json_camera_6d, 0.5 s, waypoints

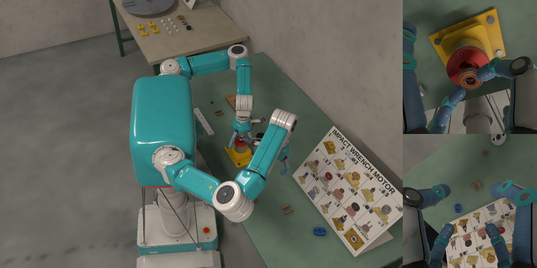R 253 108 1253, 2 68 73, 78 -46 41, 65, tips 0 -39 123, 39 0 123, 0 39 123, -39 0 123. L 180 19 1631, 2 68 73, 74 48 -47, 23, tips 0 19 111, 79 0 120, 0 -17 111, -80 0 119. Base. Camera 1329, -2 -68 -73
{"right": {"position": [0.253, 0.108, 1.253], "rotation": [-0.623, -0.566, 0.540, 0.782, -0.465, 0.415], "gripper": 0.065, "thumb": [0.000, -0.039, 0.123], "index": [0.039, 0.000, 0.123], "middle": [0.000, 0.039, 0.123], "ring": [-0.039, 0.000, 0.123]}, "left": {"position": [0.180, 0.019, 1.631], "rotation": [0.671, -0.550, 0.498, 0.742, 0.478, -0.471], "gripper": 0.023, "thumb": [0.000, 0.019, 0.111], "index": [0.079, 0.000, 0.120], "middle": [0.000, -0.017, 0.111], "ring": [-0.080, 0.000, 0.119]}, "base": [0.000, 0.000, 0.000]}

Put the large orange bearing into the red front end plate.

{"right": {"position": [0.253, 0.108, 1.253], "rotation": [-0.623, -0.566, 0.540, 0.782, -0.464, 0.415], "gripper": 0.065, "thumb": [0.000, -0.039, 0.123], "index": [0.039, 0.000, 0.123], "middle": [0.000, 0.040, 0.123], "ring": [-0.039, 0.000, 0.123]}, "left": {"position": [0.181, 0.019, 1.633], "rotation": [0.669, -0.551, 0.499, 0.743, 0.476, -0.471], "gripper": 0.008, "thumb": [0.000, 0.016, 0.109], "index": [0.080, 0.000, 0.120], "middle": [0.000, -0.012, 0.108], "ring": [-0.079, 0.000, 0.120]}, "base": [0.000, 0.000, 0.000]}
